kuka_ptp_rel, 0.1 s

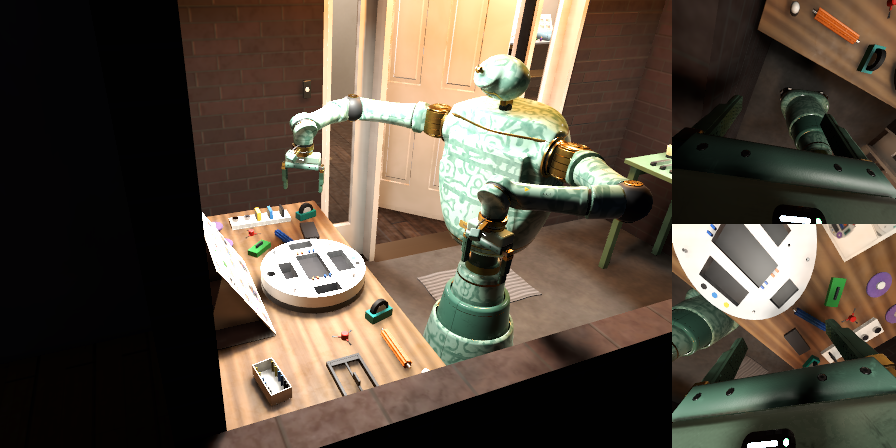R joints 99 63 -94 84 -123 109 -54, 500 -431 292, 2 0 -100, 65 -76 1, 110. L joints 106 53 -100 111 128 -105 84, 439 251 298, 0 0 -100, -10 -100 0, 110. Torso joints 385. Base. Camera 1450 821 1022, -58 -66 -49, -76 65 3

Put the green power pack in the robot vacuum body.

R: PTP_REL {A1 -0.50, A2 0.53, A3 1.04, A4 0.70, A5 -0.58, A6 0.35, A7 0.02}
L: PTP_REL {A1 0.07, A2 0.24, A3 0.24, A4 0.56, A5 -0.16, A6 -0.09, A7 0.40}
SET_torso({t1 -7.9})
